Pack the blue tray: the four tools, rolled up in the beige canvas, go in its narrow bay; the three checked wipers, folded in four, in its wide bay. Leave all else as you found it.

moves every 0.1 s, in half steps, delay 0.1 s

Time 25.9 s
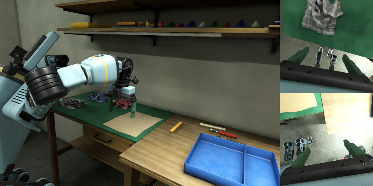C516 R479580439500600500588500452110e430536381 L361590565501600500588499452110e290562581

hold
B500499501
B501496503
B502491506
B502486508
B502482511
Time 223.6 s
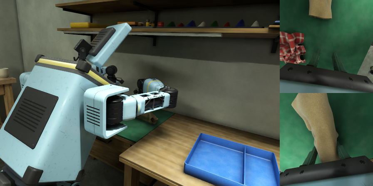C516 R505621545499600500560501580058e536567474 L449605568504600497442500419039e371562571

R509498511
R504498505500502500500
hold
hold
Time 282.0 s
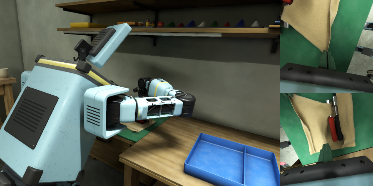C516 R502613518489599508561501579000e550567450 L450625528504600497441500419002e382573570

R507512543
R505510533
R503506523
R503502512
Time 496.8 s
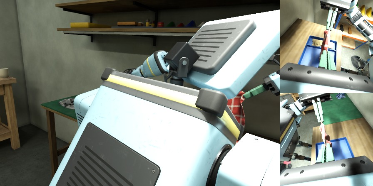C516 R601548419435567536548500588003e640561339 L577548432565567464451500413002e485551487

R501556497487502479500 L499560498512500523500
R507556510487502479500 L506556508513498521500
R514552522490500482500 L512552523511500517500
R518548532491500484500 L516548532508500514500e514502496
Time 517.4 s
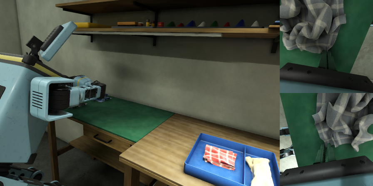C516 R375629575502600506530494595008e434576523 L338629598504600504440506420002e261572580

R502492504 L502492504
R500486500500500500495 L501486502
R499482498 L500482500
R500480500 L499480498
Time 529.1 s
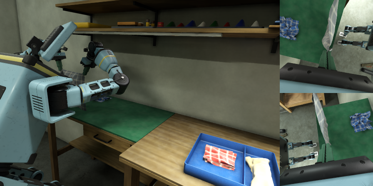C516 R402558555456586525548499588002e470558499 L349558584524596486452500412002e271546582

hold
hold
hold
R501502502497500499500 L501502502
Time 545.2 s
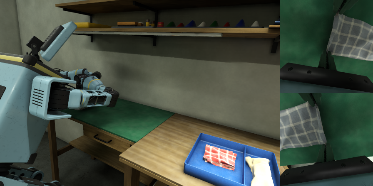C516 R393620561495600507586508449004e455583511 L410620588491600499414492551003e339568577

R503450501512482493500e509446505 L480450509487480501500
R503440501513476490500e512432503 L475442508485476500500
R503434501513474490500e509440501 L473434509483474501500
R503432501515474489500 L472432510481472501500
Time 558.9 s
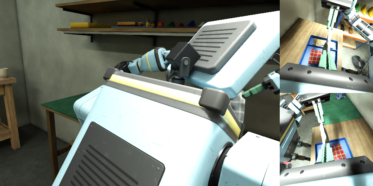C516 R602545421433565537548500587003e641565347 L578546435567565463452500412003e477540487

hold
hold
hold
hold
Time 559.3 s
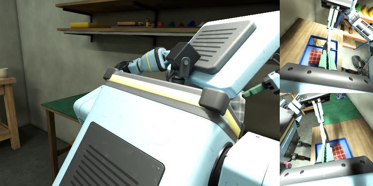C516 R602545421433565537548500587003e641565347 L578546435567565463452500412003e477540487

hold
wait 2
R500502500499500498500 L500502500501500502500
R502520499495500493500 L500520500503500507500
R503540501493500488500 L503538501508500514500
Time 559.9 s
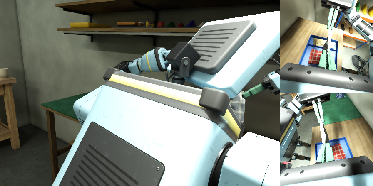C516 R602547421435567536548500588003e641565347 L578547435565567464452500412003e478540486

R507552506491500484500 L505550507510502518500
R509556511490500482500 L507554512510502518500
R513554521491500484500 L511554521508500514500
R517548530492500486500 L516548528507500512500e517506499
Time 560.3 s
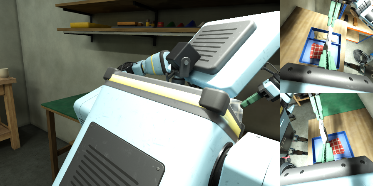C516 R604559424443576531548500588003e640567348 L579559437556576469451500413003e483542486

R521542535493500490500 L519544535505500511500e517508499
R523538538495500489500 L521538539506500508500e519508499
R523536540495502489500 L522536541506500508500
R522534541496502491500 L522536541506500508500
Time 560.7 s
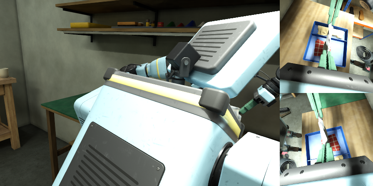C516 R608568432450582527548500587003e638567354 L584568446550582472451500413003e487544486

R523536540496500491500 L522534541506500508500
R523534540496500491500 L522534541506500508500
R523534540496500491500 L523536540504498509500
R523536540496500491500 L522536541504498509500
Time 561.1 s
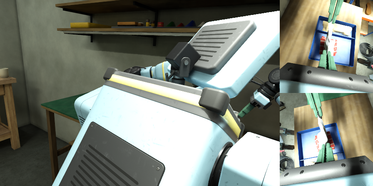C516 R613576441455586525548500588003e635567361 L589576455544586475451500413003e492547486

R523536540496502491500 L522536541506500508500e524506494
R523536538496502491500 L522536541506500508500e526506494
R521536539496500491500 L523534538506500508500e529508492
R523536538495500489500 L521536539506500508500e529510492
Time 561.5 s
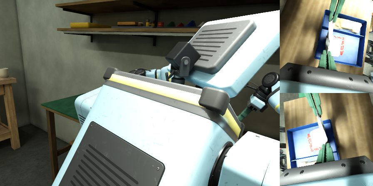C516 R618584450461589522548500588003e630566368 L594584464538590478451499413003e498549484

R521532535496500491500 L519534535505500507500e523508493
R518528532497500493500 L518530532505500507500
R515524524497502493500 L513524525504500505500
R511516517498502494500 L510516518503500503500
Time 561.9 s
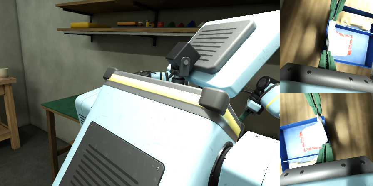C516 R622590457466592519549500587003e624564375 L598590471533592481451500413003e503551483

R504508509 L505508511
R502502504
hold
hold
hold
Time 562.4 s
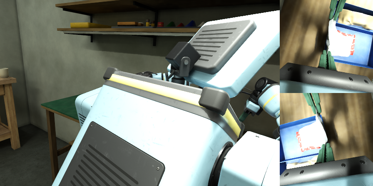C516 R623591459467593518549500587003e623563377 L598591472533593482451500413003e504551482

hold
R493508488501500497500 L493508488502500499500
R485516476504500494500 L485516474506500500500
R482520468507500495500e539530453 L480520467508498499500
R479520465507498495500e536528446 L479518465508498499500
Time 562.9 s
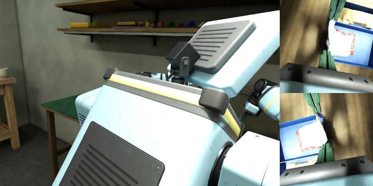C516 R621594455470593521549496587003e629568370 L596594469533593485451503413003e501551484

R476522464506498493500 L477520466508500499500
R476524464506500493500 L477524466510500498500
R479526465507500495500 L479526465507500497500
R479526465507500495500 L479526465507500497500e486494504
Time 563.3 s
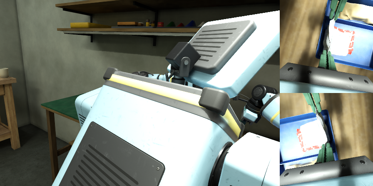C516 R616599447475594525548489587003e635575359 L591599461535593492452510413003e497551485

R480526467505500496500 L480528467506500500500
R480530467503500497500 L480528467506500500500
R482532468505500496500 L480530467506500500500
R480532469505500496500 L480530469506500500500
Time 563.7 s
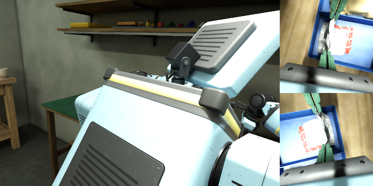C516 R612605440478593529548484586003e638580351 L587605454536593497453515413003e496551485

R480530469505500496500 L481532471506500500500
R481532471504500494500 L480532469506500500500
R483534470504500494500 L482532468506500500500
R483532470505500496500 L483534470508500499500
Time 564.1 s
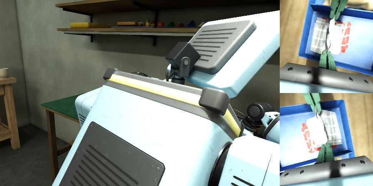C516 R607612433483593533547479586003e639585344 L583612447537593502453520414003e497553485

R485532474505500496500 L485532474508500499500
R486530478504500494500 L486528478508500499500e514504496
R490524482504500494500 L489524483506500500500e510500498
R493516488503500497500 L493518488504500498500e509498496
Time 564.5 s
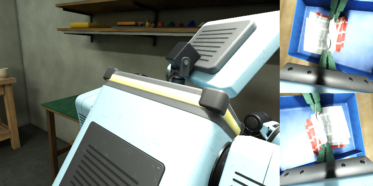C516 R604619428486592536546474585003e640588338 L579619441538592507453526415003e500554485

R495510493502500499500e502498490 L497510493e506502498
R499504498
hold
hold
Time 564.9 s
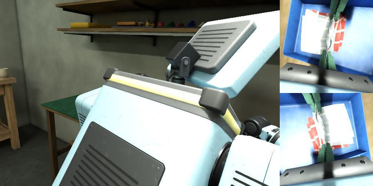C516 R603621426487592537546473584003e640588337 L579621440538592508453527416003e500554484

R498500496 L498502494502498499500
R496502491502498499515 L493504488502498499510
R494502485502500499510 L491502484
R493500483500502500504 L492500486501502502503
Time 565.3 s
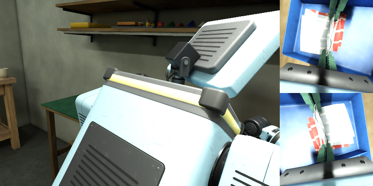C516 R603621425487592538546472584018e640589335 L578621438539592509454528416013e501554484

R491498484 L490498487
R491496484500500500504 L490496487500500500500
R491494484 L492494486
R494492485 L492492486500500500503
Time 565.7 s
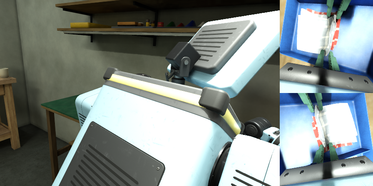C516 R601620421488592538547472584018e641588333 L576621436538592509454528416016e502554484

R495484489496500502500 L493484490498500501500
R497474493495500504500 L495474493494500502500
R500464494493500505500 L494464496493500505500
R501458493491500504504 L494458496492500506503
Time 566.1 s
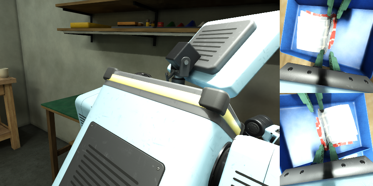C516 R600616419486593535547475585018e641586333 L574616433537593507453525415019e501551484

R500462494493500503500 L497462497493500503500e486478502
R498468496493500505500 L497470497494500502500e489480500
R498474496495500504500 L497476497495500504500
R501480497496500502500 L497480499
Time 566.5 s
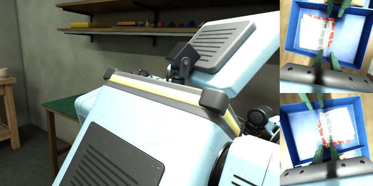C516 R600608418483594530548481586022e642582336 L573608433534594502453520414022e498547484

L499490498498500501500
R500498500
L500500500
hold
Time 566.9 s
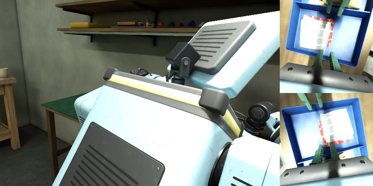C516 R600606417483594529548482586022e642581336 L573606432534594501453518414022e498547484

hold
B499503501
B497507501
B496511502
B494515503
B492520504
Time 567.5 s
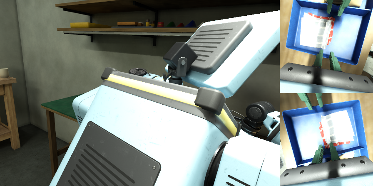C516 R596606419483594529547482586022e638581339 L569606434534594501453518414022e493547485

B491523505
B489527505
B488530506
B487532506
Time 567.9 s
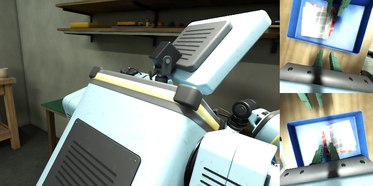C516 R585606425482594529546482587022e626581346 L557606439533594502454518413022e479547490

B487534507
B486535507
B486536507
L500500500 B485537507
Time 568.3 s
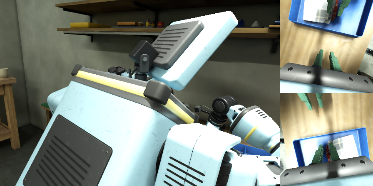C516 R568606433482594528544482588022e610581355 L540606447533594503456518412022e460547496

B485536507
B486535507
B487534507
R500500500 B487532506
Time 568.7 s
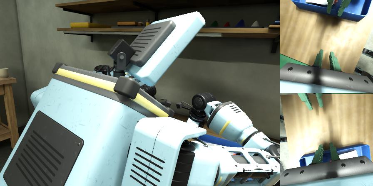C516 R550606440481594528542482589022e594581363 L521606454534594503458518411022e441547501

B488530506
B490527506
B491523505
B492520504
